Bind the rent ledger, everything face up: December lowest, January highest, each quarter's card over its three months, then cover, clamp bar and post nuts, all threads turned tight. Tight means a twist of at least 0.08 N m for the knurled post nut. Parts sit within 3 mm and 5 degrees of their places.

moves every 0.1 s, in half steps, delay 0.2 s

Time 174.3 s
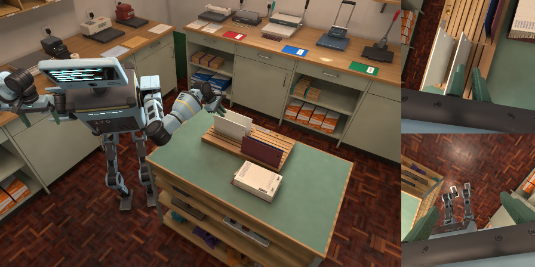C543 R337683462500600501401500484110e272665481 L535724529555583507456536417014e457706476

L491550578471506513500
L492544563476502511500
L494532545485500510500
L498516522493500505500
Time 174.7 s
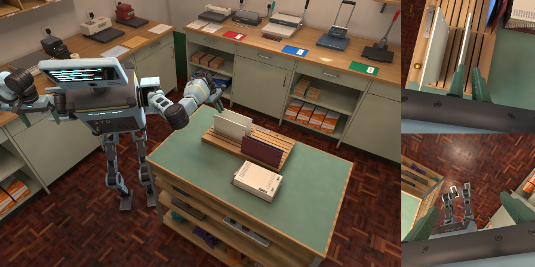C543 R337683462500600501401500484110e272665481 L534734548546587479446509416014e479690488

hold
L500500500500500500500
hold
L500504500
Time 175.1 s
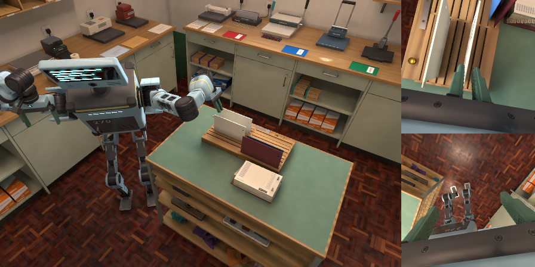C543 R337683462500600501401500484110e272665481 L533738554542587473445500416014e488687496

L498526501
L498552501
L501572502
L501580502e514522503
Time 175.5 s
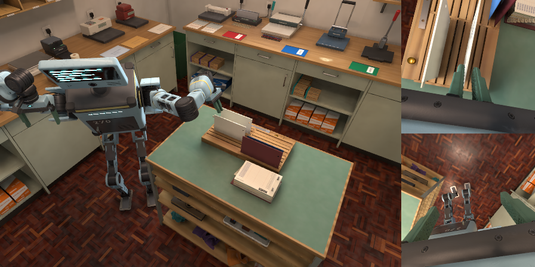C543 R337683462500600501401500484110e272665481 L533740554542587473445500416014e488688496

L498568501
L498548501
L498524501
L500508500
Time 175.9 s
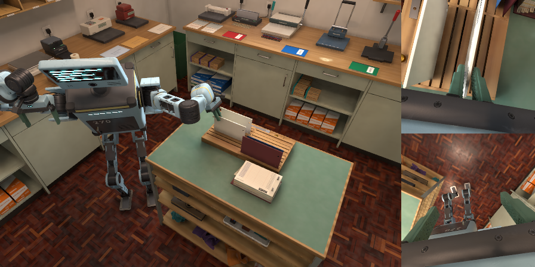C543 R337683462500600501401500484110e272665481 L533756554542587473445500416014e491693496

hold
L500500500500498500486
hold
hold
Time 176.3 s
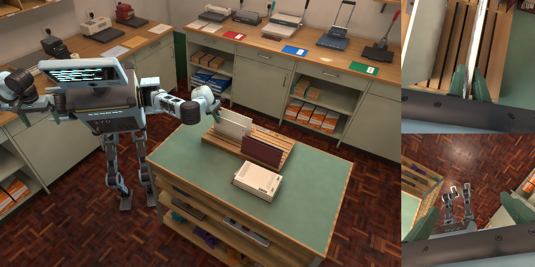C543 R337683462500600501401500484110e272665481 L533759554542587473445500416014e492694497

hold
L500498500500500500500
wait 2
L500500500
hold
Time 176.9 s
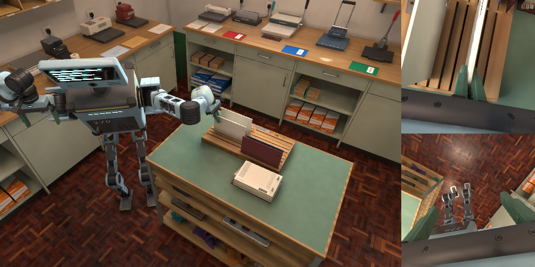C543 R337683462500600501401500484110e272665481 L533759554542587473446500416004e492694497

L500494500
L500466500
L502434499500500500500
L500412500
L500404500
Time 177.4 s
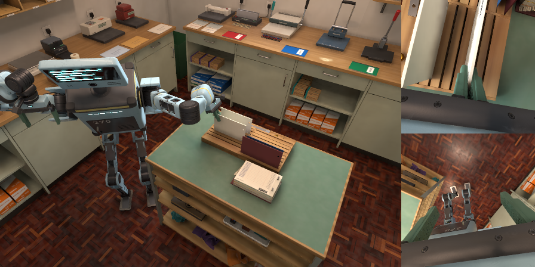C543 R338683462500600501401500484110e272665481 L533754554541587473446500416004e491693496

L502412499
L500428500
L500458500
hold
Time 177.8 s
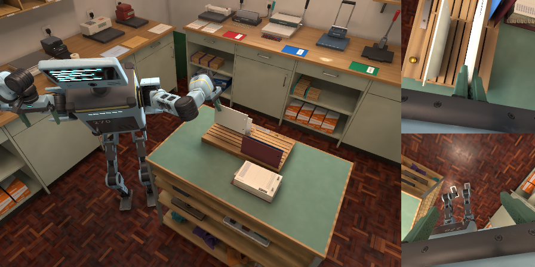C543 R337683462500600501401500484110e272665481 L533735554541587473446500416004e487687496

hold
hold
hold
hold
L510486470510502494500
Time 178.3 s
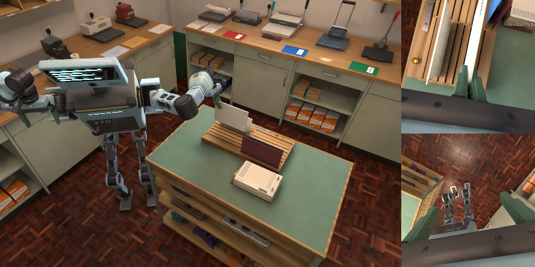C543 R337683462500600501401500484110e272665481 L533732554542587473446500416004e487685496

L520472441520504486500e433528442
L525464420527506481500e414544432
L529460412529508480500e412554437
L530460409530508482500
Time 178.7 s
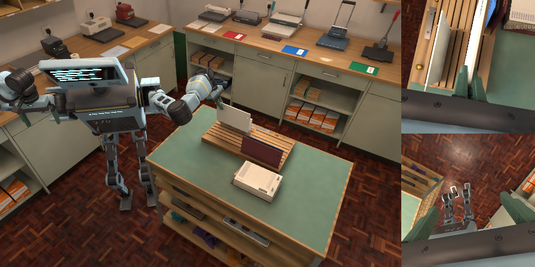C543 R337683462500600501401500484110e272665481 L536728546547586481445512418004e480688489

L530464409529506480500
L530472409531506480500
L530480409531506480500
L529490412531504480500
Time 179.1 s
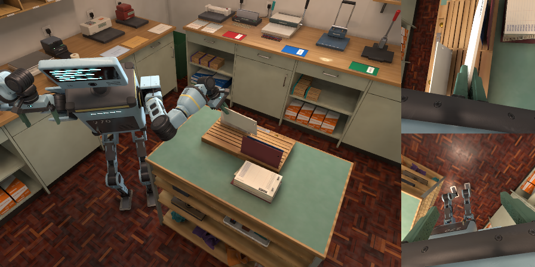C543 R337683462500600501401500484110e272665481 L542720526558582498444538426004e461702478

L529498412531502480500
L527510415531502480500
L527520415531502480500
L527532415530500482500e480572510
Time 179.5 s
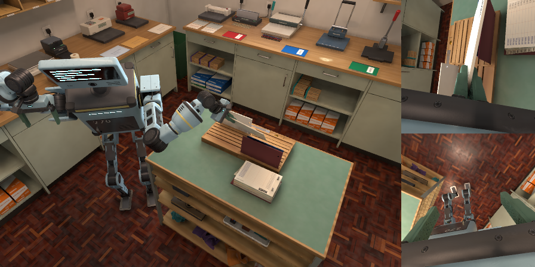C543 R337683462500600501401500484110e272665481 L548719507569571515450562439004e450718474

L526538415530498482500e486568514
L524546422531498480500e494570519
L523550427531500480500
L523556431531500480500
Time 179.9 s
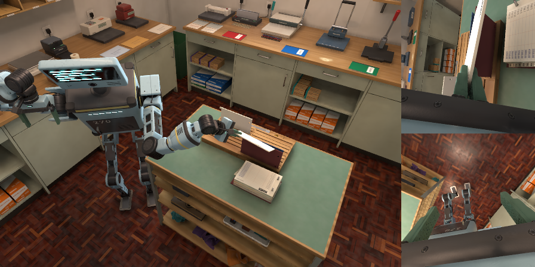C543 R337683462500600501401500484110e272665481 L554726489578555531461581456004e446735476

L519562437531500482500
L517568444531502482500
L516570451531502482500
L514576458530502482500
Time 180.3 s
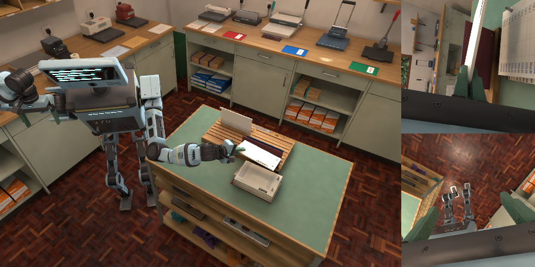C543 R337683462500600501401500484110e272665481 L558739474584534542473594477004e449749482

L511578466528502483500
L508566476524502484500
L504548483517502489500
L502524493509500495500
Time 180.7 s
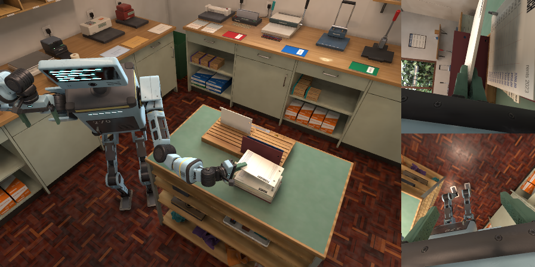C543 R337683462500600501401500484110e272665481 L561756465587512547486599499004e455759490

hold
hold
hold
L500506500
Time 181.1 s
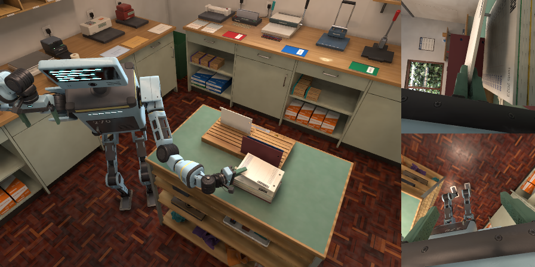C543 R337683462500600501401500484110e272665481 L561760464588506547490599505004e459762493

L498514501500502500500
L498520501
L500522500
L500526500
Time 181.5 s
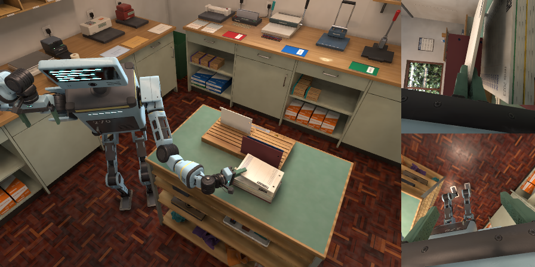C543 R337683462500600501401500484110e272665481 L561763464588507546490599505004e459762493

L500528500500500500510
L500518500
hold
hold
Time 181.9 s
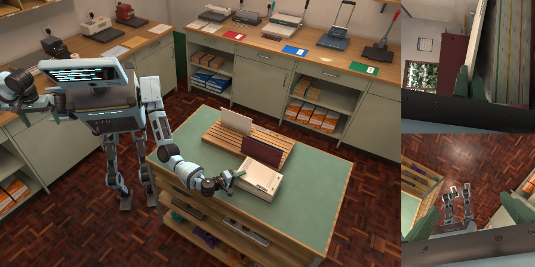C543 R337683462500600501401500484110e272665481 L561768464588507546489599505011e460763494

hold
hold
hold
L468500484e474498488
L436500467
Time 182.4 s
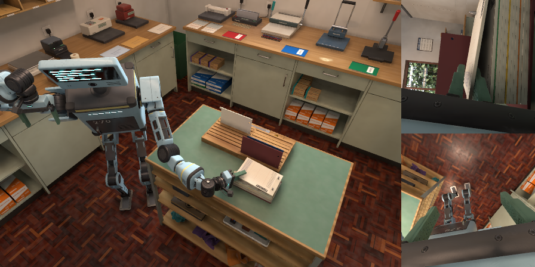C543 R337683462500600501401500484110e272665481 L561768464588507546490599505014e460763495

L419498456498500501500
L420492460496500501500
L444466472490498506500
L472438489481498512500
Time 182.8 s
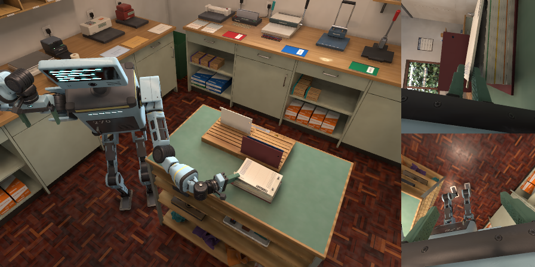C543 R337683462500600501401500484110e272665481 L550768458588507546489599505014e452763492

L491416504473496514500
L498408516470494516500
L501410536467490515500e479448467
L502422555468486512500e482450470
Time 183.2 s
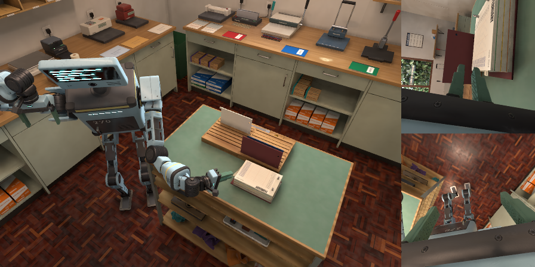C543 R337683462500600501401500484110e272665481 L542756455587520546482598491014e444758487

L501436575470482511500
L500446590471478509500
L500454596473476508500
L501454598473474508500
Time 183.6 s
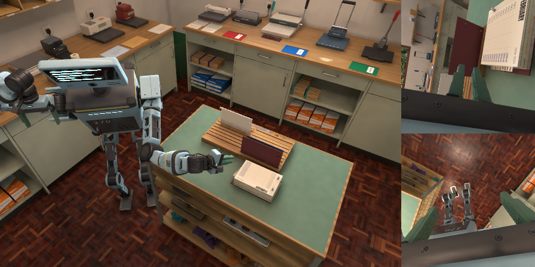C543 R337683462500600501401500484110e272665481 L542739466579539546475591466014e441748481

L499456599473476508500
L499460599473478508500
L502466600473482508500e523450487
L502470602474486510500
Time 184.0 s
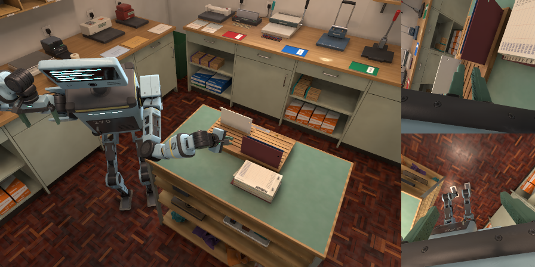C543 R337683462500600501401500484110e272665481 L542729488568554550477580444014e443741478

L502476602472494511500
L502484602472500511500
L502492602472504511500
L502498602472510511500
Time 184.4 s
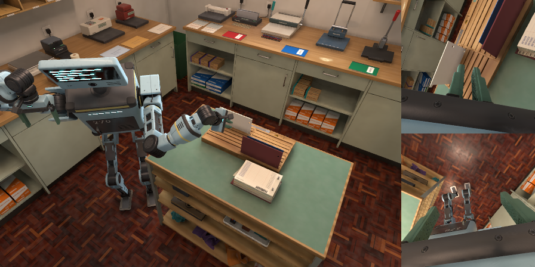C543 R337683462500600501401500484110e272665481 L543722510558569543478564426014e449729476

L504504599471516509500
L504510595471520509500
L503512593471520509500
L501514592473520508500
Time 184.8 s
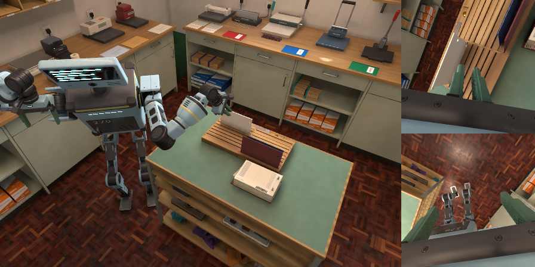C543 R337683462500600501401500484110e272665481 L543722532555581522468544416014e461714477

L501522594474520510500
L501532594472518511500
L502544589472512511500
L499552582475508512500
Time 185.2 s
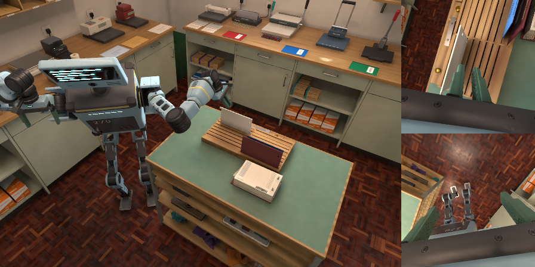C543 R337683462500600501401500484110e272665481 L544725552551586495453524415014e481695488

L500550562480504510500
L499540543488500507500
L500522522493500503500
L500506506498500501500
